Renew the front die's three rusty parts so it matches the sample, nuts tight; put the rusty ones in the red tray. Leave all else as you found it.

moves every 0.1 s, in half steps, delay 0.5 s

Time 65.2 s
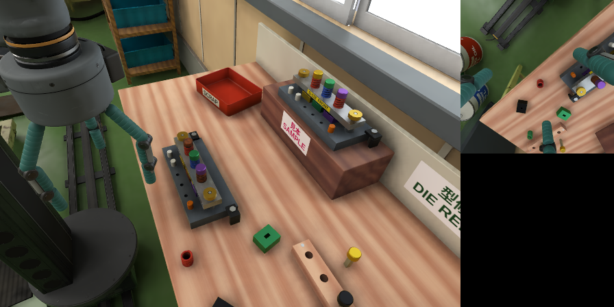C545 R454584323500600500461500592128e423476360

hold
R504502506500498498500
R508508514502494496500
R516514530502486492500
R526522546504478488500
R531528558504474484500
R535530562504470482500
R535530564504470482500
R535530564504470482500
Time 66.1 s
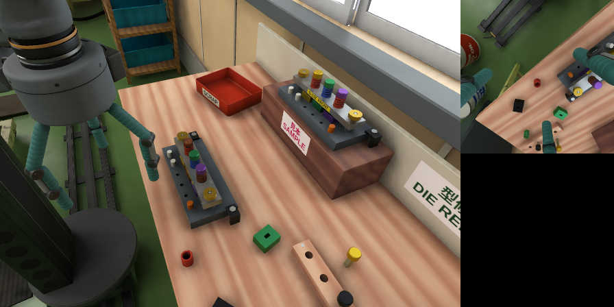C545 R455586325502600501458500591128e423476360

R533528558502474482500
R527524550500478484500
R520518536500484488500
R512512524500488490500
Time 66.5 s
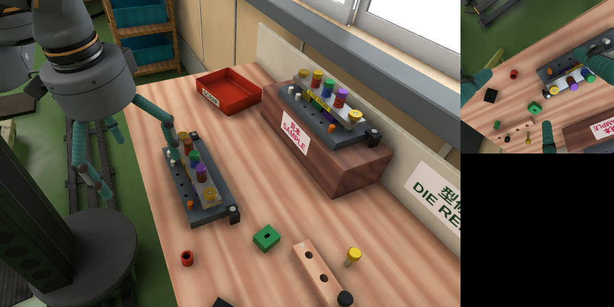C545 R462592338513599505440503580128e424476363

R506506512
R504500504
hold
hold
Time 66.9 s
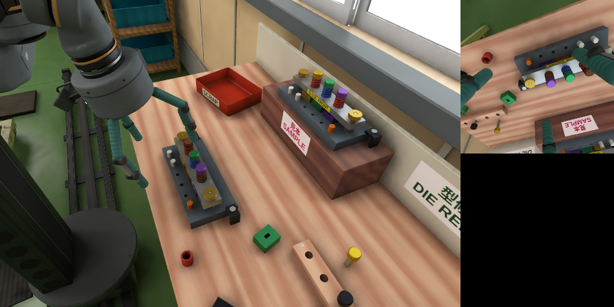C545 R468597350523597509427510568128e427477365

hold
B500496500
B500485500
B500470500
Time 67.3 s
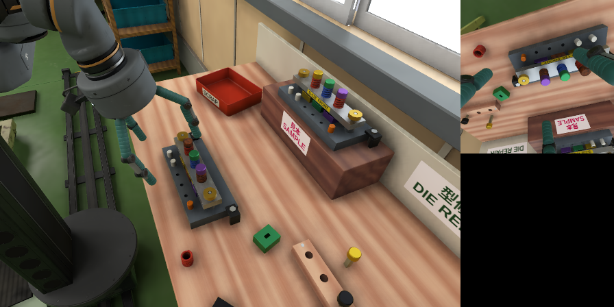C545 R470598352525596510425513565128e428477366

B500456500
R502504492 B500447500
B500441500
B500440500
B500442500
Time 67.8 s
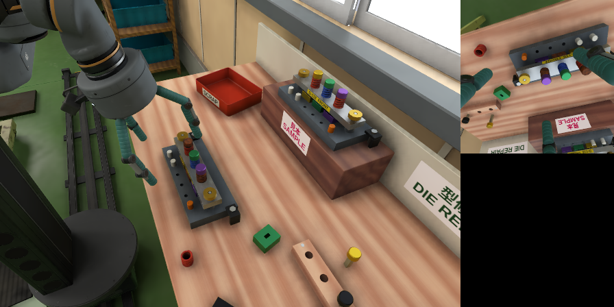C545 R470598351526596510425513565128e429477364

B500450499
B500459499
B500473500
B500488501
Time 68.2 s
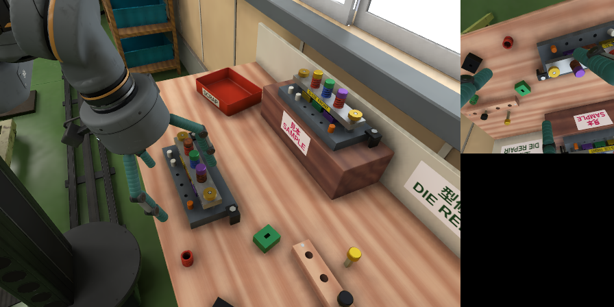C545 R480598327526596510425513565128e440477338

hold
hold
hold
hold
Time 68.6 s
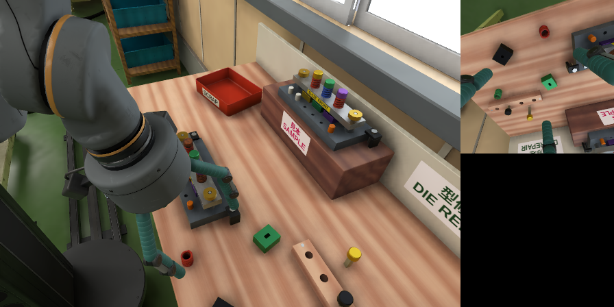C545 R488599309525596511425512565128e446477323

hold
hold
hold
R498502514500500502460
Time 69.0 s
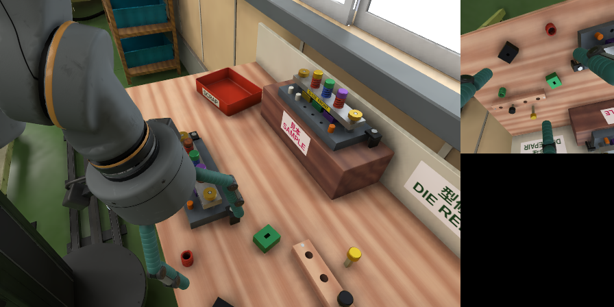C545 R489598307525596510425513565128e447477320

R494504532498500504460
R489506562496498506460
R485506586496498508460
R483508598496498508460
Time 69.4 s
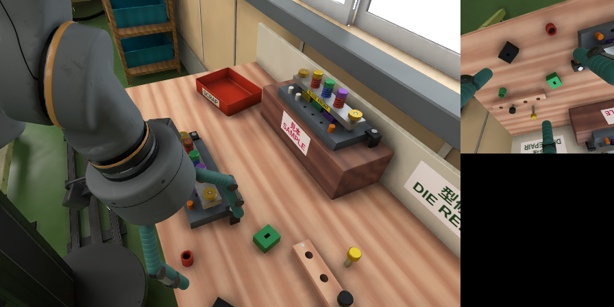C545 R489598307525596510425513565128e447477321

R481510602496498510460
R479512602496498510460e507498582
R481510602496498510460e505502588
R481510606496498512462e505502590
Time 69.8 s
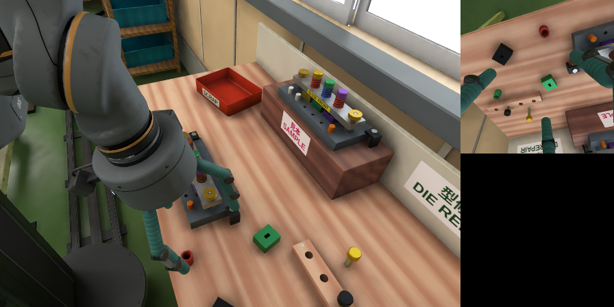C545 R487599314523597509425512565116e448476326

R481510604496498512500e501506592
R481510600496498510500e497508590
R479510602496498510500e493510590
R481512602496498510500e493514588
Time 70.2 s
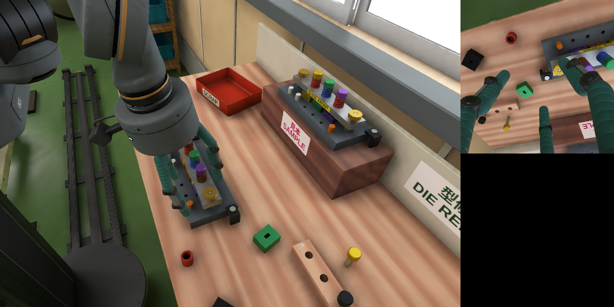C545 R484601335517598506423509563080e449475342

R483514596496498510500
R483520584498500508500
R487526568500500506500
R494528540500500504500
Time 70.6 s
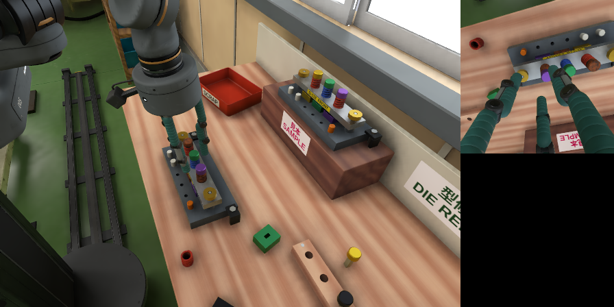C545 R479603360508600503421505561042e449476366

R498524518
R500514504
hold
hold
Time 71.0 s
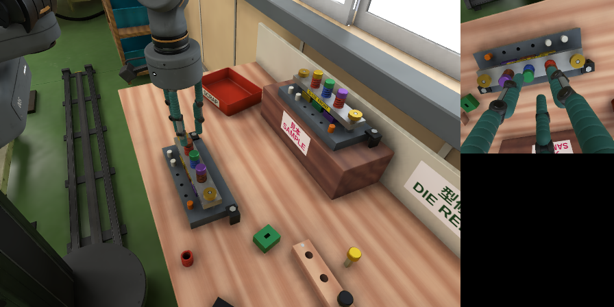C545 R476606377502600500420502561042e450479378

hold
R500512498
R502526496
R502528498500500502500
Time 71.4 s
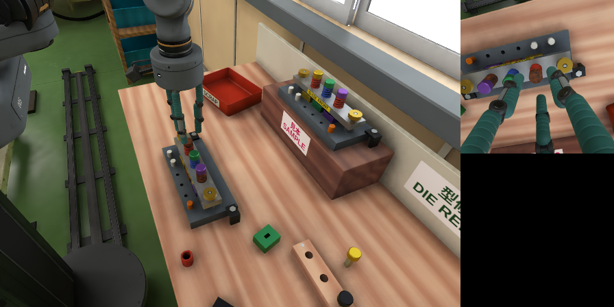C545 R475611383500600500420500560042e453483382

R502524498
R498518500
R498512500500500500476
R500506500
